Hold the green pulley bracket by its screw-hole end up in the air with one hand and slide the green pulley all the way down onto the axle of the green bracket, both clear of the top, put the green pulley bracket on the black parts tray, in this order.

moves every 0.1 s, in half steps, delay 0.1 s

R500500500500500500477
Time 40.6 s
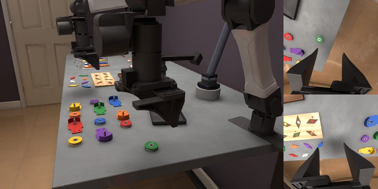C519 R447555492502600500545499411075 L512554360500600501544501410075

R505500489498494501500 L505500487500496500500
R514500468493486504500 L514498468500490500500
R526502447490476506500 L523498448500484500500
R537502425485468509500 L531498432500480500500
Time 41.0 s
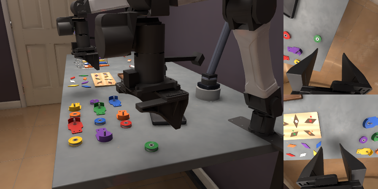C519 R448556488501600498550498413052 L514554356500600501548501412075

R540500413483464510500 L531500433500480500500
R543498412481462510500 L526502445500482500500
R543500412481462510500 L517504465
R544504412481464510500 L509504482502496499500
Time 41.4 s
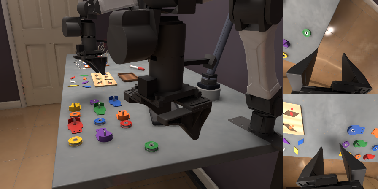C519 R456557472498599489569493428052 L519554345499600500559501419075

R547508411482464508500
R549510409482462506500
R548510407480462505500
R547510402480464505500
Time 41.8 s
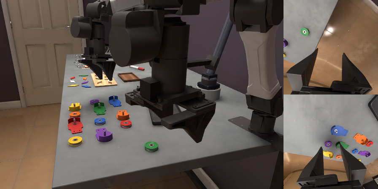C519 R466559452498597475586489450052 L520554344499600501560501420075

R548514399480464505500
R548518397480464505500
R548518390478464505500
R548514390478466505500
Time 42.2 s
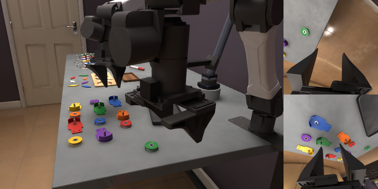C519 R474561436500593464594488469052 L520554344499600501560501420075

R549510386476466506500
R551510387474466506500
R553510385474466504500
R555514388474468504500
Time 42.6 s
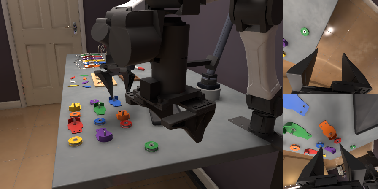C519 R484563413507586450599489495052 L520554344499600501560501420075

R557514388474468504500
R559514389474468504500
R557512386472470505500
R559512389472472505500
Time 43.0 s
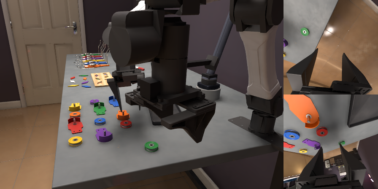C519 R493565395514578439599492513052 L520554344499600501560501420075

R557516395474474506500
R556522399474474504500
R545530418481482501500
R529536439491494502500
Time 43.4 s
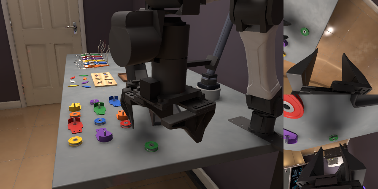C519 R504568375522567429595500530052 L520554344499600501560501420075

R518530461
R511520480
hold
hold
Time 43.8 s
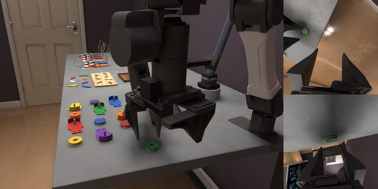C519 R505571370522566428595501530052 L520554344499600501560501420075

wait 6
R513510491496500501500
R517510488491500502500
R517532498496500501500
R509540506502500499500
R504522499500500500500
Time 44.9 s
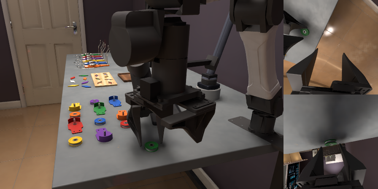C519 R507576370522564427595502531052 L520554344499600501560501420075

R506522500
R502528500
R503534503
R503538505
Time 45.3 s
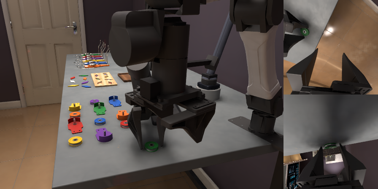C519 R507576369522563426595503531052 L520554344499600501560501420075

R502542507
R504542507506500500463
hold
hold
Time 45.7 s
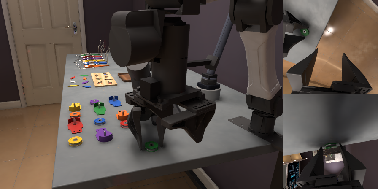C519 R507576368522563425595503531043 L520554344499600501560501420075

hold
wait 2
R505502505504500499500 L492502508501508502470
R505464505502500499500 L482502522502518507500
R502430523504498499500 L474504537506526510500
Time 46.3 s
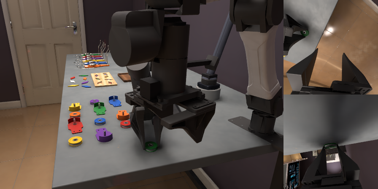C519 R507576369522563425595503531035 L519554344499600501558501419069

R498402541502496500500 L469504550507534512500
R497390561498494500500 L464500555507538514500
R491394578496496499500 L462498554506538516500
R485414593496496499500 L462500552506538516500
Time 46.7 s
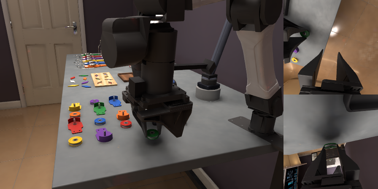C519 R507567379524568431595499533035 L513556353493600507538509408045

R486438599498496500500 L462502552506538516500
R487456602 L464502553506538516500
R491464601499498498500 L464502553506538516500
R491462601 L464506553509538515500
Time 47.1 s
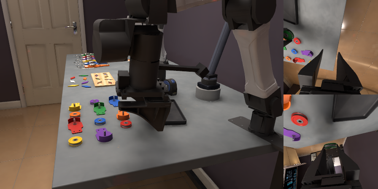C519 R505557399525569433594498534035 L506558363488598514513516402045

R490456597494498500500 L464512553509538515500
R489454592489500501500 L464516555509536513500
R491460586487500501500 L464520555509536513500
R492468572489500501500 L466522555510538511500
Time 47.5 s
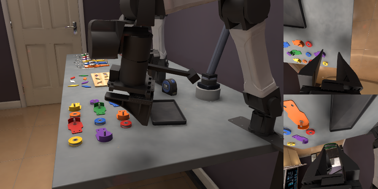C519 R503553416526569433594498533035 L500559371483596521491520402045

R495476552 L466524553510538511500
R497482528491498502500 L462520552509536513500
L456514553508536518500
R500488502 L454510554507536520500
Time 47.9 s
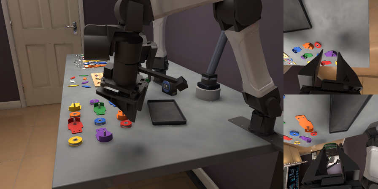C519 R502550428525568431594499533035 L494562381482593531467524409045

L451508556507536520500
L453510556508536518500
L453510556507536520500
L455510557509534521500
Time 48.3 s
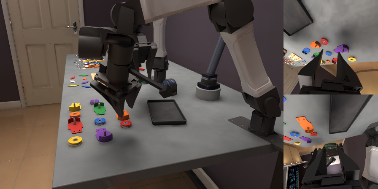C519 R502550428525568431594499533035 L485563393479589541441522422045

L454510559509534521500
L454510559509534521500
L454512559509536521500
L455512557509534521500
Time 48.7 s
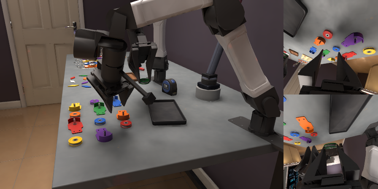C519 R502550428525568431594499533035 L479565402478584549425517436045

L454512559509534523500
L454510561511534523500
L454512563511532523500
L454518563509530523500
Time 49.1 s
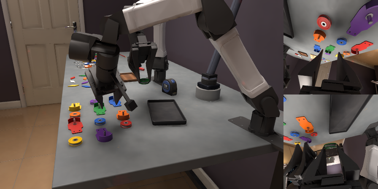C519 R502550428525568431594499533035 L471566414478577560410508457045

L455526563507528520500
L460532554
L469536540
L480526524
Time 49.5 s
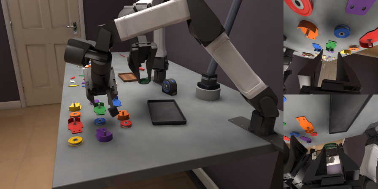C519 R502550428525568431594499533035 L463571424479573565405500470045

hold
L492504508500500502500
hold
L495506505500500500500
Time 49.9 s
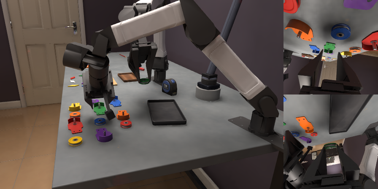C519 R502550428525568431594499533035 L462573425479573565404499471045

hold
L497506505
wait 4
L502520517502500499500
L508534527507500498500
L511542523
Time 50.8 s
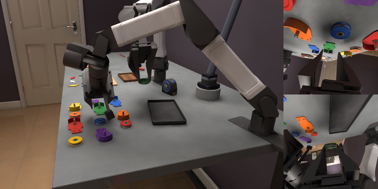C519 R502550428525568431594499533035 L462575427479572566404499471045

L509534515503500495500
L504522509
L504524507
L504528507
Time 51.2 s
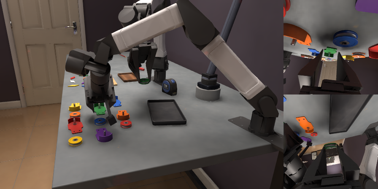C519 R502550428525568431594499533035 L462578428479571567405500470045

L506530508
L506530508
L508530508
L508530508501500496470
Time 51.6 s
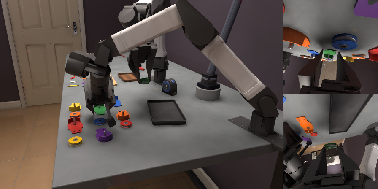C519 R502550428525568431594499533035 L462579428479571567405500470045

hold
L509532506501502494500
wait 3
L507496506500502498500
L507460506
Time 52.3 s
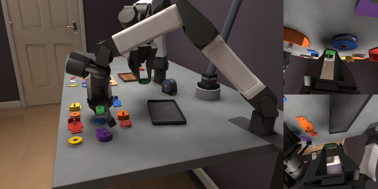C519 R502550428525568431594499533035 L462579428478571567405499470029

L523432498501500496500
R500484502 L536410488502498500500
R497480520494494500500 L555410485503498505500
R496474542493490502500 L576426476503496503500
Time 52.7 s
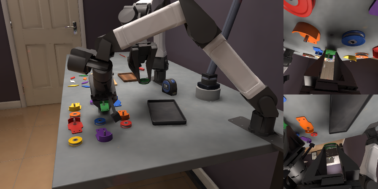C519 R502550429525567430594499533035 L469572427482572567405505469029

R491468568491486502500 L588452470504496501500
R493464577489484501500 L592468471504494501500
R507470545489484501500 L593476474504494501500
R527482499491484502500 L593476476503494503500
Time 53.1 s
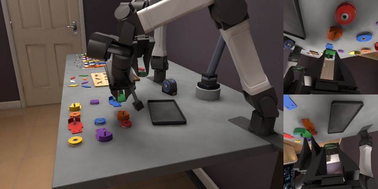C519 R500546439529565430592502540035 L484565422481572567406506466029

R538496456 L590476477504494507500
R545502427 L590474477505492512500
R544502408 L588478479505492514500
R538498406494502500500 L580480479502492515500
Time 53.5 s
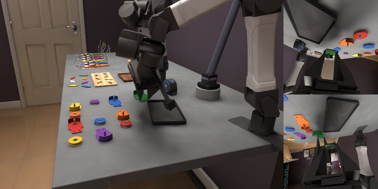C519 R507545434534564431589503546035 L503562417477572566408506461029

R530494421494504500500 L562486484503494513500
R524494438494504500500 L544488488503494513500
R513494458 L522492495
hold
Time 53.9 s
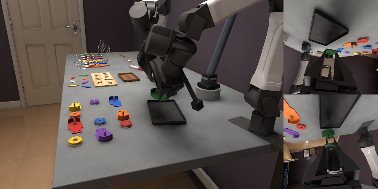C519 R514547421533563430590503544035 L517560412469570564410501456029

hold
hold
R499488487 L496494501
R499486489 L496494501501500504500
L495494503
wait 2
R506498485496498501500 L496494501503498503500
R511508480
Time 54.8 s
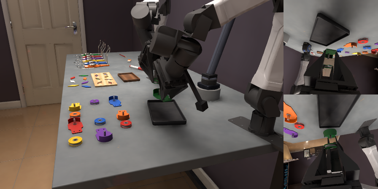C519 R514547420533563430590502544035 L518560412469570564410501456029

R514516477498496500500 L495494503503498503500
R514522479500496500500 L495494503504498501500
R510520484
hold
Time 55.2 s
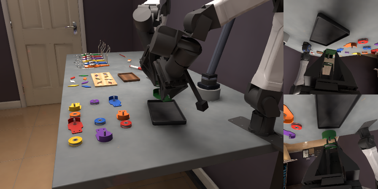C519 R516550418534564431589502546035 L518560412469570564411502455029

hold
hold
R500494492
R500490494
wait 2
R500492492495498503500 L495490503503500505500
L495488503
hold
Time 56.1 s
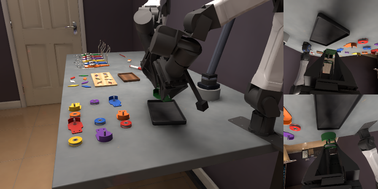C519 R516551417535564431588502547035 L518560412469570564411501455029

L495488503
hold
hold
L495490503
L495492503
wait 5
L497488503503498503500
R498492493495500503500 L497486503
R496492493
L497486503503498505500
hold
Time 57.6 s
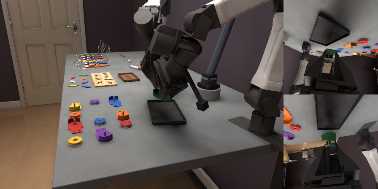C519 R516551417534564431589503546035 L518560413468570564411502454029

L496488501
L496492501
R500492492 L495494503
L495496503501500502500
L496496501
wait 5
L496492499
R498490491495498503500 L496486499501498504500
L497482497500496506500
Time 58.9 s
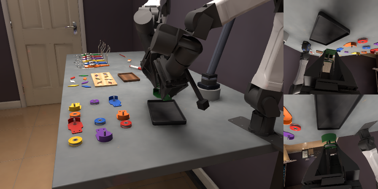C519 R516551417534564431588503547035 L518559412468570564412502453029

R500490492495496505500 L495478495498494508500
hold
hold
hold
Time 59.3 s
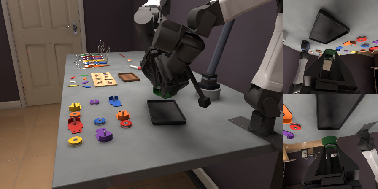C519 R516551417534564431588504548035 L518558412465569563412500452029

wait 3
R498498491498500501510
R498504491500500502500
R500510492502500500500 L497492497
R498516491
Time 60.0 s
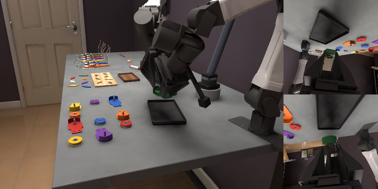C519 R516551417535564432588504548045 L518558412465570563412500452029

R498520491504500501500 L497490497501496502500
R498518493504500501490
R498514493
hold
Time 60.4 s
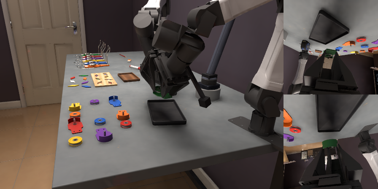C519 R516554417535566433588502548035 L518558412465570563413501451029

L496490499
hold
hold
hold
R498506493500500500514
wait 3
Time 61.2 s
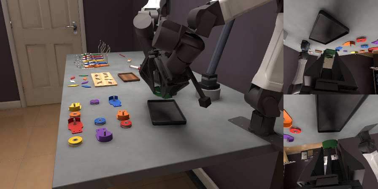C519 R516554417535566433588502548050 L518558412465570563413501451029

R496492499
R489468512498498501500
R486448521496498501500
R483432527491500502500
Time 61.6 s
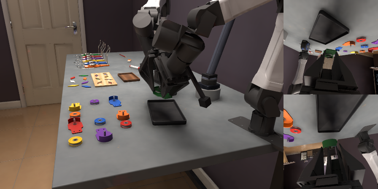C519 R514552419535567434588502548050 L518558412465570563413501451029

R486432521489500501500
hold
R498470501
hold
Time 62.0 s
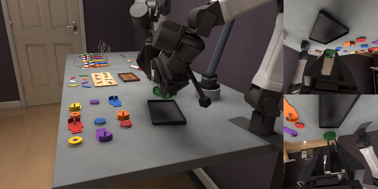C519 R513546422534565432588504548050 L518558412465570563413501451029

hold
R484482515498504500500 L497498505500506502500
R466484531498510500500 L499506514500516502500
R447484549498518500500 L499514520500526502500
R437488565500524500500 L498516526501536502500
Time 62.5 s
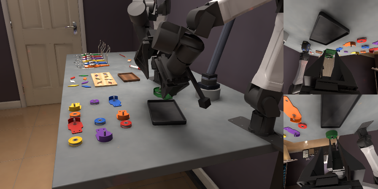C519 R510544424532565431589504545050 L519559412468571563411501454029

R434490568502526499500 L495516530503540503500
R436494567502526499500 L494516533503538505500
R449498555502524499500 L495520536505538505500
R464500545502518499500 L499528539507534504500
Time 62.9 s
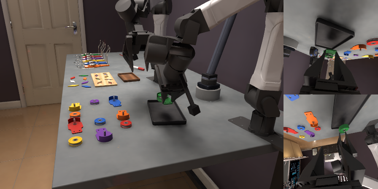C519 R495542436518564426596505528050 L520566417486572568402500479029

R481500528502512499500 L499534539507524504500
L497536536
L502534525506506501500
L506532516507502498500
